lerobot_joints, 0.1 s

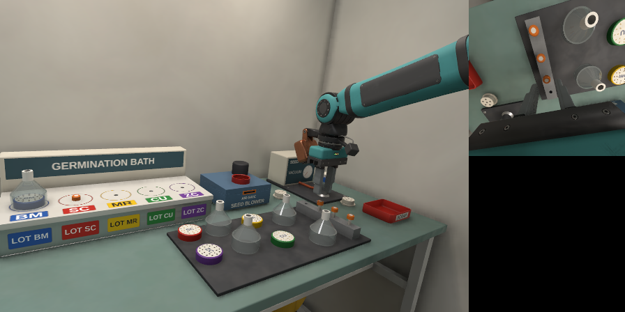R joints 11 0 111 0 69 -8, 625 -106 101, 0 0 -100, 4 100 0, 34. Base. Camera 138 582 354, 78 -59 -22, -58 -81 9
{"j1.pos": 10.6, "j2.pos": -0.3, "j3.pos": 110.6, "j4.pos": 0.0, "j5.pos": 69.5, "j6.pos": -8.2, "grip.pos": 31, "forward.pos": 0.0, "left.pos": 0.0, "turn_left.pos": 0.0}

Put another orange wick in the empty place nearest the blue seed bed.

{"j1.pos": 10.6, "j2.pos": 0.0, "j3.pos": 111.3, "j4.pos": 0.0, "j5.pos": 68.5, "j6.pos": -8.2, "grip.pos": 31, "forward.pos": -0.1, "left.pos": 0.0, "turn_left.pos": 0.0}
